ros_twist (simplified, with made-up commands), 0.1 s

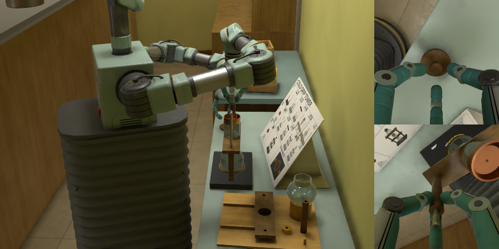R 419 40 258, 1 1 -100, -100 -9 -1, 13, tips 0 -13 146, 12 8 145, -14 7 146. L 483 321 63, 0 0 -100, 71 71 0, 34, tips 0 25 146, 21 -13 146, -22 -13 147. Base. Camera -118 -1537 933, 20 88 -42, 97 -24 -4

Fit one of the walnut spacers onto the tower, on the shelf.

right_twist: {linear: {x: 0.000, y: 0.000, z: 0.000}, angular: {x: 0.00, y: 0.00, z: 0.00}}
right_gripper: {position: 0.000}
right_thumb: {thumb_x: 0.000, thumb_y: 0.000, thumb_z: 0.000}
right_index: {index_x: 0.000, index_y: 0.000, index_z: 0.000}
right_middle: {middle_x: 0.000, middle_y: 0.000, middle_z: 0.000}
left_twist: {linear: {x: 0.000, y: 0.000, z: 0.000}, angular: {x: 0.00, y: 0.00, z: 0.00}}
left_gripper: {position: 0.034}
left_thumb: {thumb_x: 0.000, thumb_y: 0.000, thumb_z: 0.000}
left_index: {index_x: 0.000, index_y: 0.000, index_z: 0.000}
left_middle: {middle_x: 0.000, middle_y: 0.000, middle_z: 0.000}
cmd_vel: {linear: {x: 0.000, y: 0.000}, angular: {z: 0.00}}
